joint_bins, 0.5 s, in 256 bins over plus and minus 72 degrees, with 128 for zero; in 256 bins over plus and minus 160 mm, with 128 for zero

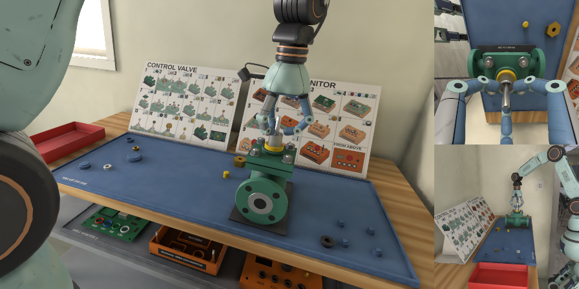R joints 26 13 101 5 59 1, 411 -198 1052, 0 1 -100, 87 -50 -1, 25, tips 0 -20 133, 18 10 133, -18 10 133. Torso joints 270. Base. Camera -106 -242 1238, 86 30 -41, 36 -93 6

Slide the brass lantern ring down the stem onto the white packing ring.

128 123 121 127 140 129 50 128 127 128 129 129 128 127 129 128 128 128 128 128
